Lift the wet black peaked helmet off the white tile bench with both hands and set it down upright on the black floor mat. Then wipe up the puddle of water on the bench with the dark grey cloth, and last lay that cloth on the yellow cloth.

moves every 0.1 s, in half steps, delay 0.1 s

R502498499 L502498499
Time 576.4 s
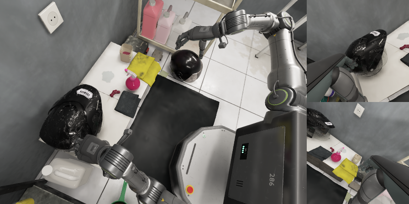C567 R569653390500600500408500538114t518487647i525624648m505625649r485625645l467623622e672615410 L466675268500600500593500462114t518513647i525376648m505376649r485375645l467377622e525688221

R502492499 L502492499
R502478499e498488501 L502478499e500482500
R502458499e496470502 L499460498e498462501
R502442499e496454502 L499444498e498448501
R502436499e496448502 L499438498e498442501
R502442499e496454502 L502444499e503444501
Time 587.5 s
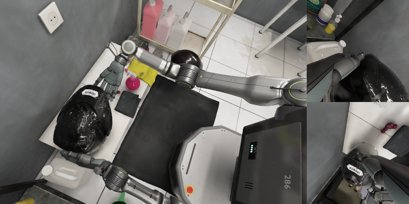C567 R455663332452474416486597478037t566624588i531667620m506689612r479672616l453646601e567658354 L442694276465513593583458538044t583395601i539340625m507328632r475338626l443362608e556702199

R494470463 Lt500505506l507514511
R495476465m492468530 Lt499506507l508514511
hold
Rm492467531 Ll508514512
Lt498506508
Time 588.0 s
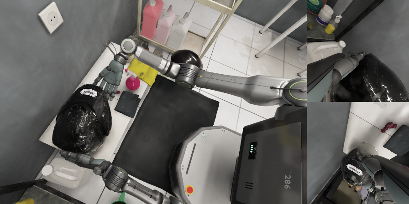C567 R455661331451476416486597480037t566624588i531667620m507689612r479672616l453646601e566657354 L442693276464513593582458538043t584395601i539340625m507328632r475338626l443363608e556702199

Ll509515512
R495480465m491467530 Lt498506508r499501501
R495472465e495500480 L504476523t498506508r499500501e496488515
R495460465e495488480 L504462524t497506508e496474515
R495442465m491467530e495472480 L504444524e496458515
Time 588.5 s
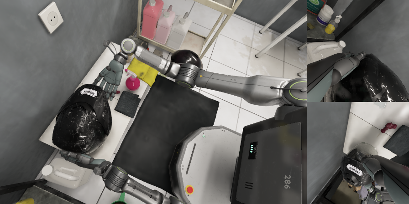C567 R455661332451476416486597480037t566624588i531667620m506689613r479672616l453646601e566657354 L442692276464513593582458538044t583396602i539340625m507328632r474339627l443364610e556702199

R497426464e494460481 L504428524t497506508r500500499l509515511e494446516
R496416462m490467530e494454481 L504418524t497506508l510515511e492440517
R496418462e494452481 L504420524r500499499e494438516
R494422463e494452481 L504424524e494438516
R494426463e495454480 L504428524t496504508l509514510e496438515
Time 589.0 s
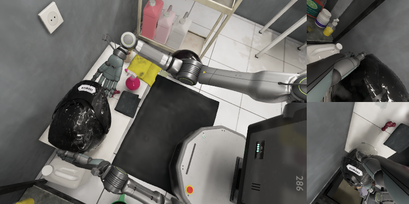C567 R455651332451476416486597481036t566624588i531667620m506689613r479672616l453646601e566648355 L442682276464513593582458538045t583397603i539340625m507328632r474338626l444364610e556693199

R494426463e495454480 L504428524e496438515
R496424462e495454480 L504428524t495504508e496438515
R496424462m491467530e495454480 L504428524l510514511e496438515
R496426462e495454480 L504430523t495505508e496438515
R494426463e495454478 L504428523t495504508e496438515
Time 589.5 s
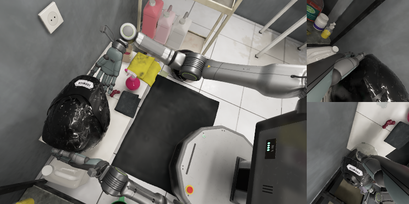C567 R455640332451476416486597481037t566624588i531667620m505689613r479672616l453646601e566637355 L442671276464513593582458538045t584397603i539340625m507328632r474338626l443364609e556682199

R494426463e495454478 L504430523t494504507e496438515
R494424463e495454480 L504428524t494503507e494438516
R496426462e495454480 L504430524t494504507l511514511e494440516
R496434462e495456478 L504436524t495504507e497440517
R496446462e495462478 L504450524e498448516
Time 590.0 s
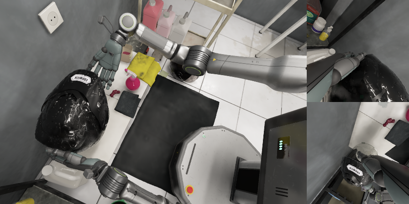C567 R455629332451476416486597481037t566624588i531667620m505689613r479672616l453646601e566626355 L442660276464513593582458538045t582396603i539340625m507328632r474338626l443364609e556671199

L504466524t494503507
hold
hold
Ll510515512
hold
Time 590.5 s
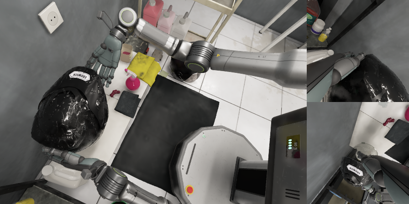C567 R455624332451477416487597481037t566624588i531667620m505689613r479672616l453646601e566620354 L442655276464513593582458538045t582396603i539340625m507328632r474338626l444363609e556665199

hold
hold
R503482457 L512484517t494503508
R510482449 L522486510
R519484441 L531488501
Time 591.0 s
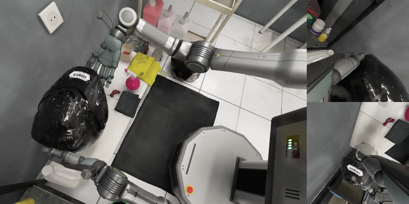C567 R455624332451477416487597481036t566624588i531667620m505689613r479672616l453646601e567620354 L442655276464513593582458538045t582396603i539340625m507328632r474338626l444363610e556665199

R526484436470496511500 L538490496503502503500t493502507
R532488431 L543490489l510515511
R539488425 L550492484503502503500
R544490419467494510500 L558494478503502503500
R551492413 L563496474t495504507
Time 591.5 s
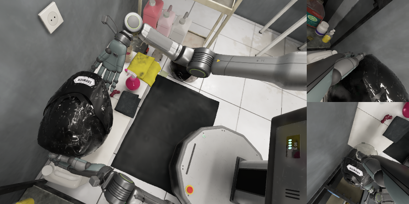C567 R461625326452477416487597481036t566624588i531667620m505689613r479672616l453646601e572629352 L449656270463513592582458538044t582396604i539340625m507328632r474338626l444364610e563668196

R556494409 L569498469504500505500
R562498404468494512500 L576502464t495504507
R569500401468494512500 L582506459505500502500t495504507
R576506396468492512500 L589510453
R583512392 L594516451505502502500t495504507
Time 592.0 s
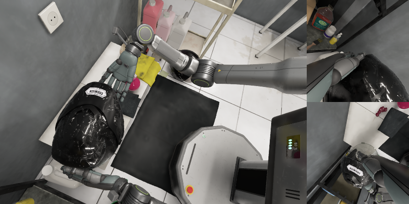C567 R472628316453477415487597481037t566624588i531667620m505689613r479672616l453646601e581641347 L462659260461513591581458540044t581395603i539340625m507328632r474338626l444364610e578672189

R589518390m492467530 L600522449
R593524390467494510500 L602530450503502503500
R595530394 L605538451t496504507
R596540397 L602548454505502502500
R597548404 L600556459l510516511
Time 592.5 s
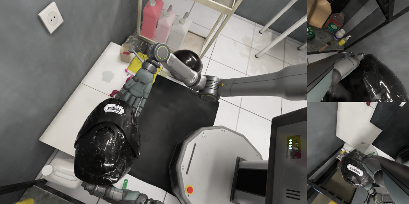C567 R490635302455478414488598481037t566624588i531667620m506689612r479672616l453646601e594656335 L481666246460513591581458541044t581395603i539340625m507328632r474338626l444363609e601674181

R596558411466498511500m491466531 L595564468506506504500
R595564420466500511500 L590572477t496505507l510517512
R593572429466504513500 L584580486503510503500
R588576438466508513500 L575584495505512502500t497505507
R584578447466510513500 L564586506504514500500l509518513
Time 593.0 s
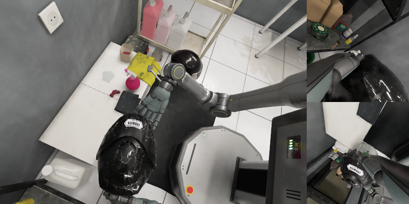C567 R510650291454478414488598482037t566624588i531667620m506690611r479672616l453646601e614668319 L500680236462512591582459540044t581395603i539340625m507328632r474337626l445362608e625671175

R576578455466512513500 L554586513504516500500t497504507
R570576460466514513500 L545584522504518500500t497504507
R563574465466514513500m490466531 L538582527504520500500l509519514
R558572467466516513500 L534580531504520500500
R553572472466516513500 L529580535503522501500
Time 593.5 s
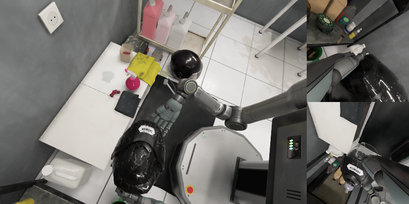C567 R526668289447478418485597483037t566624588i531667620m506690611r479672616l453646601e636674305 L511698235470512595585458532044t582396603i539340625m507328632r474337626l445362608e631669171

R552574474469518514500 L525582541503522501500l509520514
R549576478469520514500 L522584545504522500500
R546578481469520514500 L522586549504524500500l508521515
R543580483468520517500 L522588549504524500500
R536580484468518517500 L520586550504522500500t497504506
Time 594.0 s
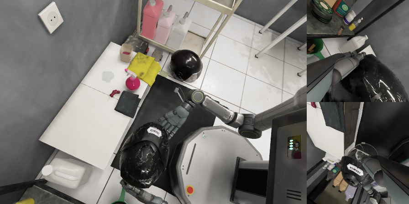C567 R538686290437478425483597486037t566624588i531667620m505690612r479672616l453646601e654674296 L516716238482512598588458522044t582396603i539340625m507328632r474337626l444363609e626671170

R530578484468518517500 L519584551504520500500
R523572483471514518500 L516580550504518500500l510521514
R517570484471512518500 L515576548504516500500t498505506
R510564482471510518500 L515572544504514500500
R504562480472510517500 L514566542504512500500
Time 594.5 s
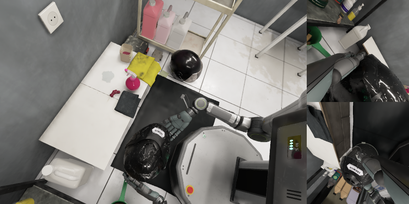C567 R546704292430477433481597487037t566624588i531667620m505690612r479672616l453646601e665673293 L518735243493513599590459512044t581395603i539340625m507328632r474337626l444364610e614673173

R500558480 L514560540506512499500
R496554477473506519500 L513556538t499505506
R493548479m491466531 L512550536504508500500
R490542478 L511544534504508500500
R489536476475502518500 L513538534
